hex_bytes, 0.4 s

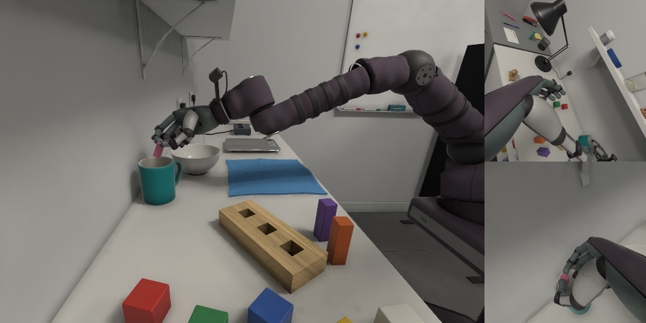R -184 162 517, -59 56 -59, -71 0 71, 4, tips 17 27 122, 17 55 123, 7 37 70, -9 35 61, -22 34 55. L 276 -88 228, -85 21 48, 38 -38 84, 114, tips 15 24 137, 21 -109 141, 4 -109 141, -13 -110 136, -28 -111 118. Camera 298, 1 35 94, 100 -3 0

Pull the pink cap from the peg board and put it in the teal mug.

7088538BC800800800FFF8008008008008008008008008008008008008008008008008007FF800800800000800800800800800800800800800800800800800800800
